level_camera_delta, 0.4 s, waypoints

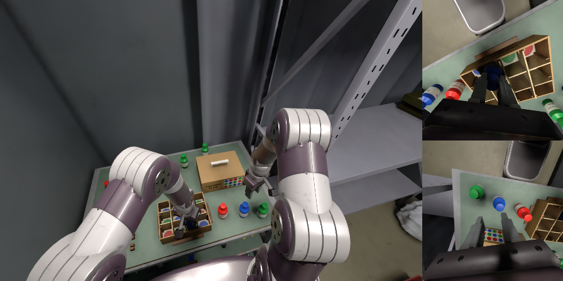R 174 678 399, 0 100 0, -81 0 -58, 38. L -88 755 316, 3 100 9, -94 0 35, 26. Base. Camera 879, 0 69 73, 100 0 0

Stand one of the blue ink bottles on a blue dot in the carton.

R500500499500500500500 L501514500500500500495 B500500500
